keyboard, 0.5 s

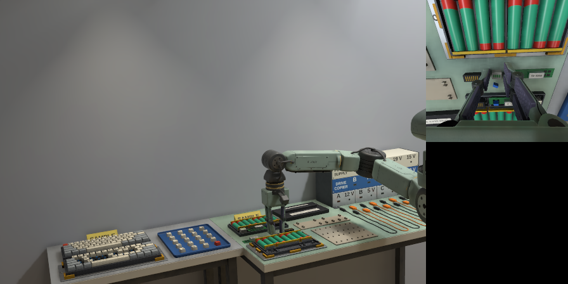R 187 624 1672, 0 100 0, -95 0 -31, 27. Camera 1453, -1 18 98, 100 6 0

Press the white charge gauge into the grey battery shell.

> f1 x18
